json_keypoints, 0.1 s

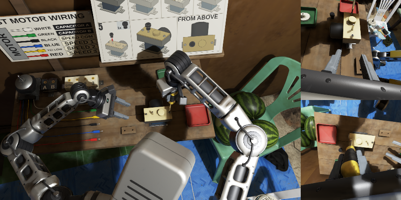R 485 -41 1014, -2 -1 -100, -60 80 0, 29. L 442 131 887, 9 -73 -68, -99 -13 0, 46. Base. Camera 77 -43 1860, 40 8 -91, 20 -98 0
{"right": {"points": [486.9, -40.0, 1133.9, 499.5, -60.4, 1013.8, 470.1, -21.4, 1014.0]}, "left": {"points": [430.3, 218.4, 969.0, 409.0, 127.1, 887.2, 474.1, 135.5, 887.2]}, "base": [0.0, 0.0, 0.000]}

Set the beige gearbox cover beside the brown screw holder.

{"right": {"points": [486.1, -42.0, 1135.9, 489.4, -60.8, 1015.9, 480.4, -23.1, 1016.0]}, "left": {"points": [430.1, 218.4, 969.3, 408.9, 127.1, 887.5, 473.9, 135.6, 887.6]}, "base": [-0.1, 0.0, 0.000]}
